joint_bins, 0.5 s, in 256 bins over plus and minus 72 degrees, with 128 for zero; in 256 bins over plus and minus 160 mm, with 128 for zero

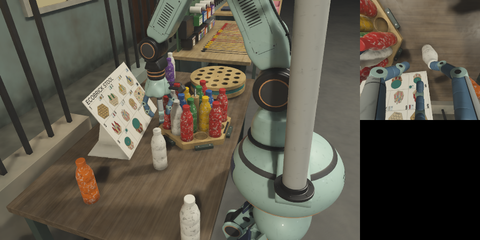R joints 6 15 127 0 33 -66, 366 -39 220, 0 -1 -100, 49 87 -1, 49, tips 0 -33 147, 28 16 147, -28 16 146. Torso joints 298. Base. Camera 2 716 724, 30 -79 -54, -94 -33 -4

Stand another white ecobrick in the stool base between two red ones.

120 128 129 126 127 137 89 128 128 128 128 128 128 128 128 128 128 128 128 128
